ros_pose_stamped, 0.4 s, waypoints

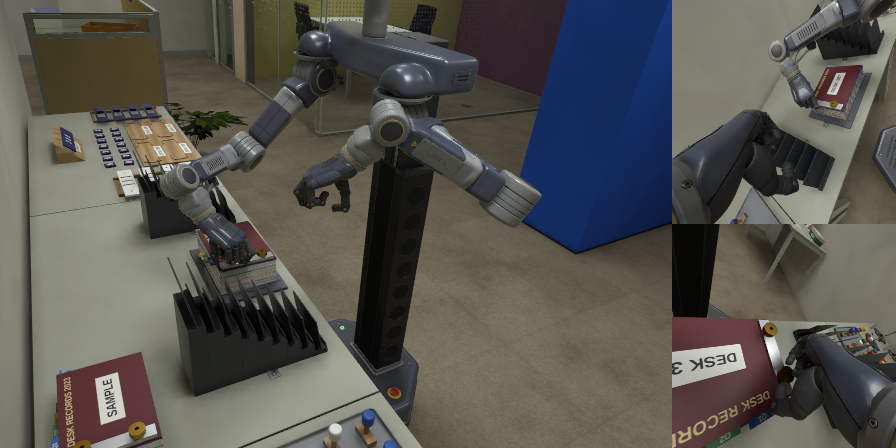R 444 86 95, 0 0 -100, -70 71 0, 19, tips 17 23 106, 17 71 107, 6 43 74, -10 40 66, -22 40 59. L 312 293 317, 0 -1 -100, -81 59 -1, 23, tips 17 -20 106, 17 -73 108, 6 -43 74, -10 -40 66, -21 -39 60. Base. Camera 745 1070 795, -45 -74 -49, -87 48 6
right_pose: {position: {x: 0.4438, y: 0.0857, z: 0.0948}, orientation: {x: 0.380, y: -0.925, z: 0.001, w: 0.001}}
right_gripper: {position: 0.0193}
right_thumb: {thumb_x: 0.0168, thumb_y: 0.0230, thumb_z: 0.1062}
right_index: {index_x: 0.0168, index_y: 0.0712, index_z: 0.1075}
right_middle: {middle_x: 0.0064, middle_y: 0.0435, middle_z: 0.0738}
right_ring: {ring_x: -0.0099, ring_y: 0.0401, ring_z: 0.0660}
right_little: {little_x: -0.0215, little_y: 0.0396, little_z: 0.0590}
left_pose: {position: {x: 0.3121, y: 0.2931, z: 0.3169}, orientation: {x: 0.455, y: -0.890, z: 0.003, w: 0.000}}
left_gripper: {position: 0.0228}
left_thumb: {thumb_x: 0.0166, thumb_y: -0.0204, thumb_z: 0.1065}
left_index: {index_x: 0.0167, index_y: -0.0731, index_z: 0.1076}
left_middle: {middle_x: 0.0062, middle_y: -0.0434, middle_z: 0.0743}
left_ring: {ring_x: -0.0098, ring_y: -0.0403, ring_z: 0.0659}
left_little: {little_x: -0.0210, little_y: -0.0390, little_z: 0.0598}
base: {forward: 0.0000, left: 0.0000, turn_left: 0.000}

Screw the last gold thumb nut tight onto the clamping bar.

right_pose: {position: {x: 0.4445, y: 0.0857, z: 0.0941}, orientation: {x: 0.366, y: -0.930, z: 0.001, w: 0.002}}
right_gripper: {position: 0.0125}
right_thumb: {thumb_x: 0.0178, thumb_y: 0.0280, thumb_z: 0.1062}
right_index: {index_x: 0.0178, index_y: 0.0662, index_z: 0.1075}
right_middle: {middle_x: 0.0064, middle_y: 0.0435, middle_z: 0.0739}
right_ring: {ring_x: -0.0099, ring_y: 0.0398, ring_z: 0.0658}
right_little: {little_x: -0.0209, little_y: 0.0397, little_z: 0.0586}
left_pose: {position: {x: 0.3124, y: 0.2929, z: 0.3169}, orientation: {x: 0.453, y: -0.891, z: 0.002, w: -0.001}}
left_gripper: {position: 0.0231}
left_thumb: {thumb_x: 0.0160, thumb_y: -0.0208, thumb_z: 0.1066}
left_index: {index_x: 0.0168, index_y: -0.0730, index_z: 0.1078}
left_middle: {middle_x: 0.0063, middle_y: -0.0438, middle_z: 0.0736}
left_ring: {ring_x: -0.0099, ring_y: -0.0399, ring_z: 0.0657}
left_little: {little_x: -0.0207, little_y: -0.0390, little_z: 0.0599}
base: {forward: -0.0001, left: 0.0000, turn_left: 0.000}
